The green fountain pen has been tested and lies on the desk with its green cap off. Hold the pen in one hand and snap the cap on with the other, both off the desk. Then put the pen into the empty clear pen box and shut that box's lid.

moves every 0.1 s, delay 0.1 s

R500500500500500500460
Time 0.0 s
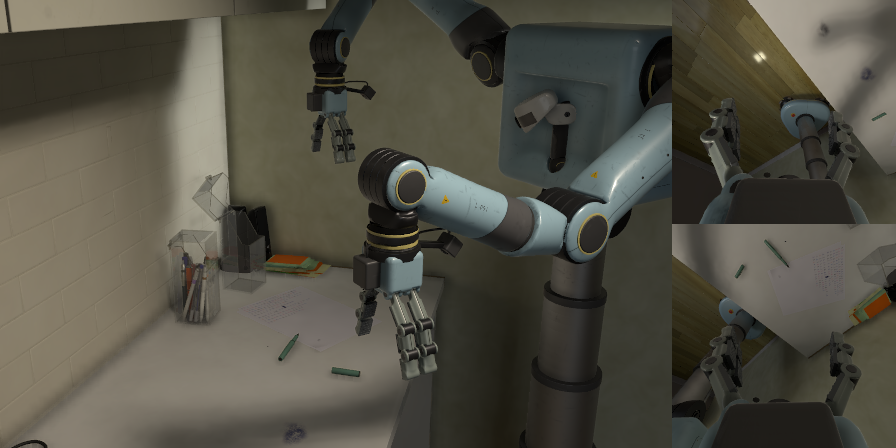C518 R499579625501600500451500587104e536479681 L518605454501600500451500587104e583574492

R500500501499502500460
R500502502498506499460
R498505503496512499460
R496509504493519498460
R493513505491526497461
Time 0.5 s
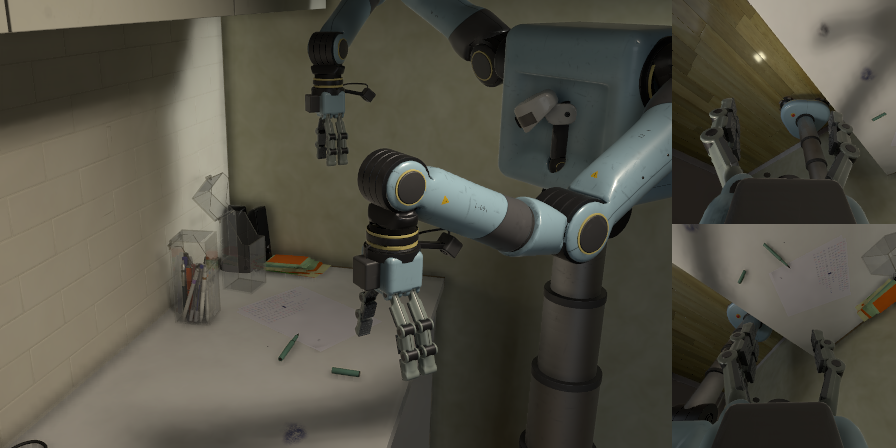C518 R498581626502600494467507594054e536489689 L518605454501600500451500587104e583573492

R490516506491531497500 L501499501
R487518505492532497500
R486519504493530497500
R487521503494528497500e506574516
R487525502495528497500e507578508
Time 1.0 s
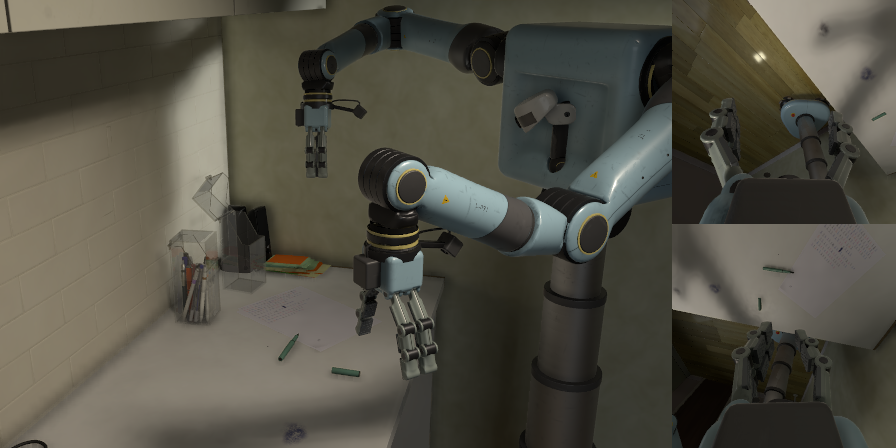C518 R491591628500598478522521595030e539524703 L518605454501600500451500587104e583574492

R487531500496528496500
R490536497496528494500
R493541494496528493500
R494546492497528493500
R495550490498528492500
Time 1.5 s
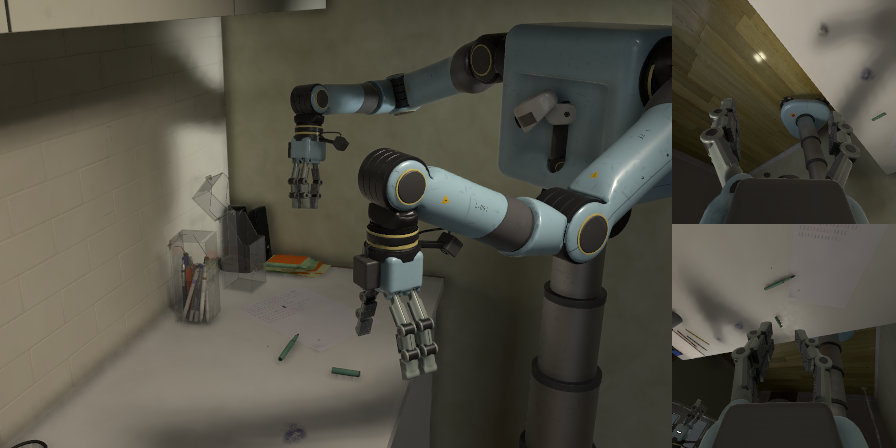C518 R485614625498596471573521565030e544563697 L518605454501600500451500587104e583574492

R494554489499528492500
R491557489501529493500
R488561490503531494500
R486563489505533494500
R486564487509534495500
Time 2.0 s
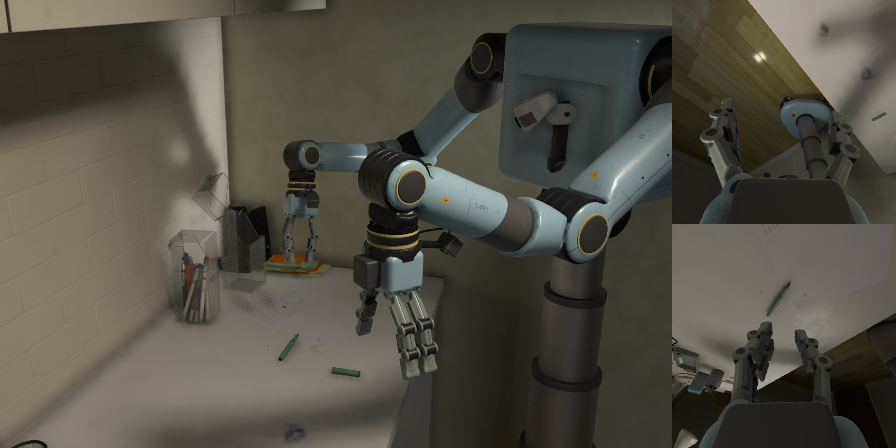C518 R479647619497597477599507515030e551593674 L518605454501600500451501587104e583574492

R488562484512532495500
R493555480513528495500
R498545478513522496500
R501529482511514498500
R502515488507508499500
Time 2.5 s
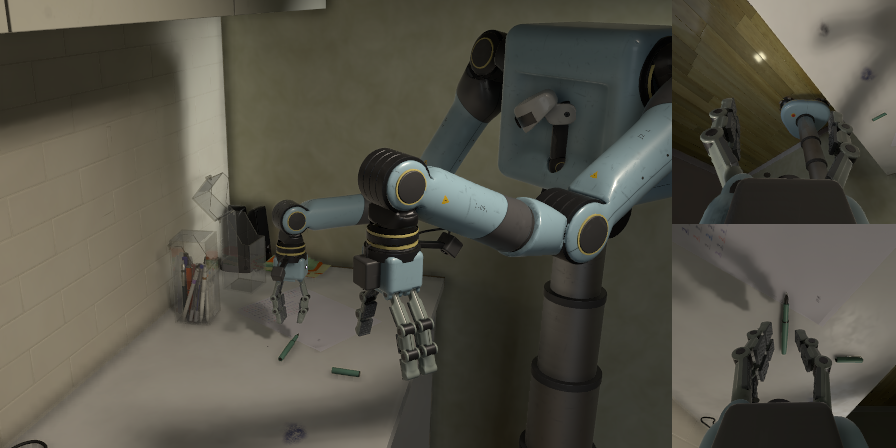C518 R477670609500600497597499476030e550604642 L518605454501600500451501587104e583574492

R501506495
hold
hold
R500499501501500500500
hold
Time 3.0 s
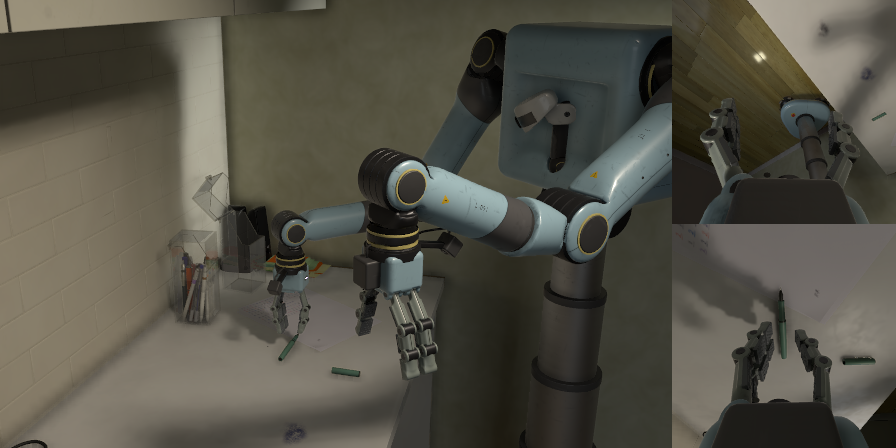C518 R477671608500600500596500473030e550605639 L518605454501600500451500587104e583574492

hold
R500508501
R499516501499500501500
R499518501
R499515501
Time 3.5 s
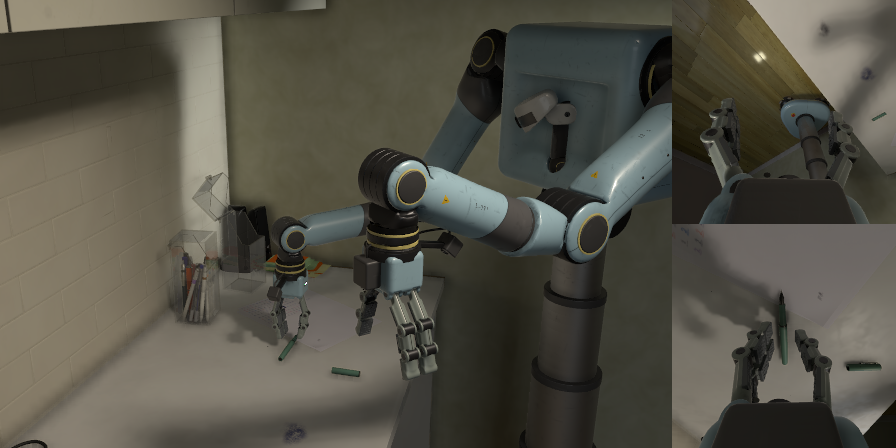C518 R477677608500600500596500473030e550605638 L518605454501600500451500587104e583574492

R500509500
hold
R500499500
hold
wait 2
R500501500
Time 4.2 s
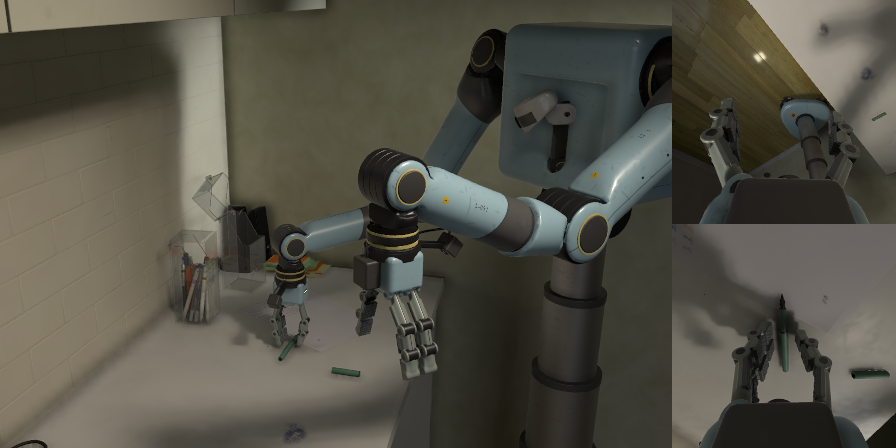C518 R477679608500600500596500473030e549604637 L518605454501600500451500587104e583574492

R500503500
R500504500
R500504501
R500505500
R501505500
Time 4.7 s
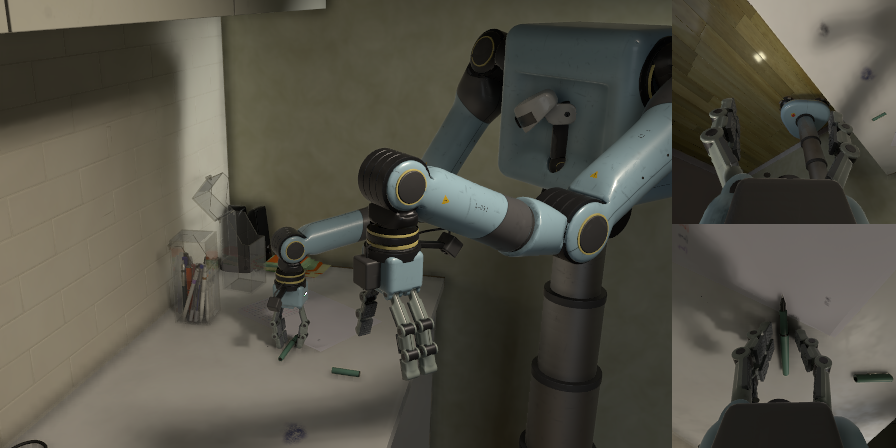C518 R477681609500600500596500473030e549604636 L518605454501600500451500587104e583574492

R500500500
hold
R500500500
hold
hold
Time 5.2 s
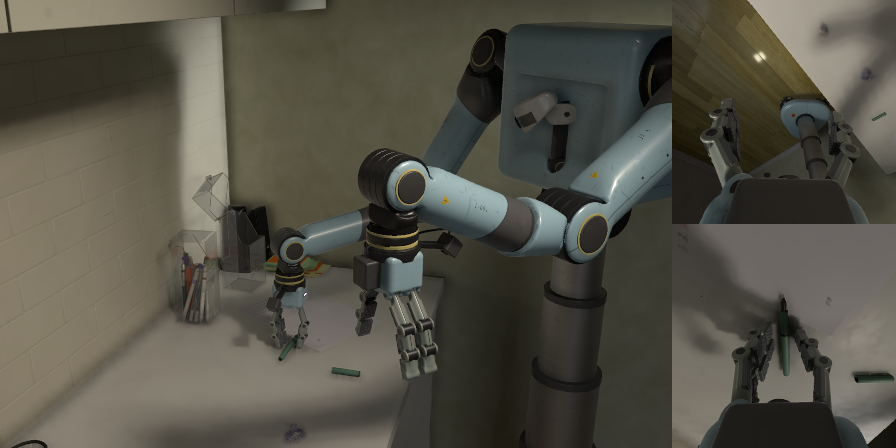C518 R476681608500600500596500473030e549604636 L518605454501600500451500587104e583574492

hold
R501499500
R501499500500500500470
hold
hold
hold
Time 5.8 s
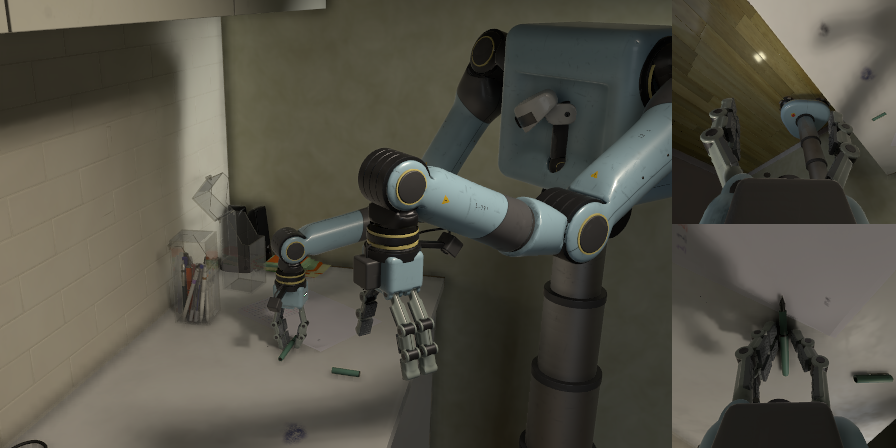C518 R477681608500600500596500473012e549604636 L518605454501600500451500587104e583574492

hold
hold
hold
hold
R500497500 L500497500
R500490500e500491500 L500491500e500491500
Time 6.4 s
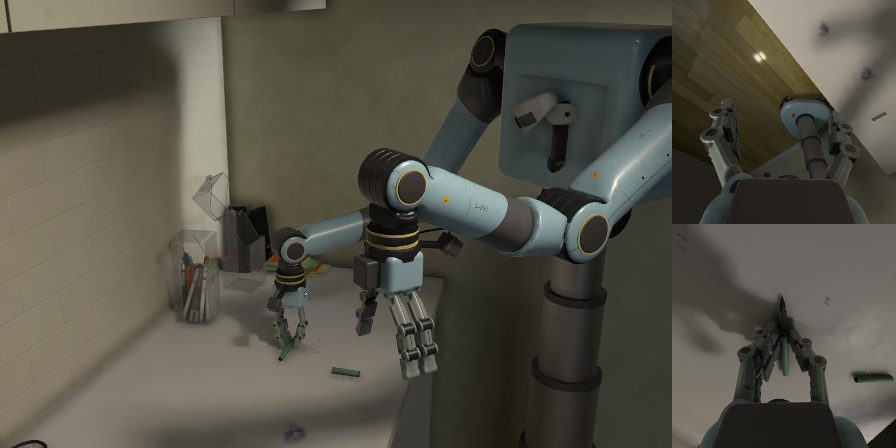C518 R477681608500600500596500473012e549604637 L518605454501600500451500587104e583573492

R500482500e500482499 L501482500e500482500
R500476500e500477500 L501475500e500477500
R501473501e501479501 L501473500e499477500
R501476501e501480501 L500476500e499478500
R501479500e500479500 L500479500e500479500
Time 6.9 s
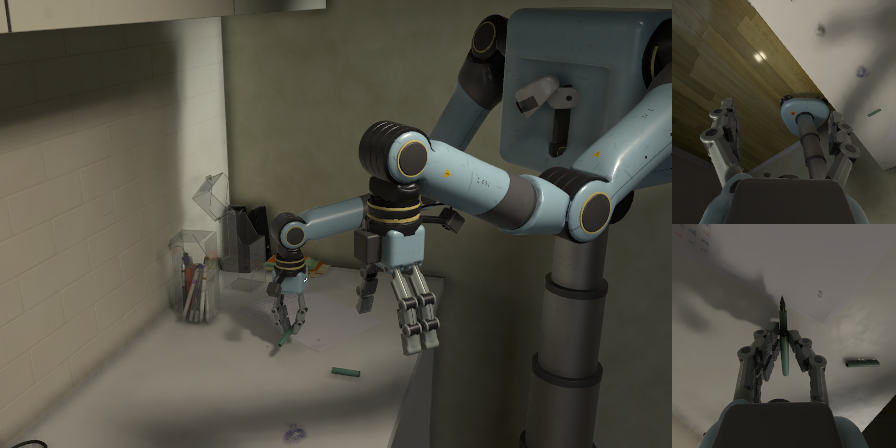C518 R477668609499600500596500473012e549594637 L518592454501600500451500587104e583562491

R500482500e499479498 L500482500e501480501
R500487500e498480497 L501487500e502483501
hold
hold
hold
